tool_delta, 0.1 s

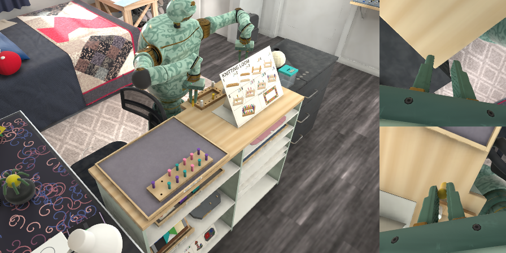R 1 938 1246, -3 99 -14, -97 0 23, 13. L 319 949 1680, 0 100 1, -99 0 16, 28. Base. Camera 1050, -1 67 74, 100 2 0

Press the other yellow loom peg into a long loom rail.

R445496492499498505487 L500500500500500500500
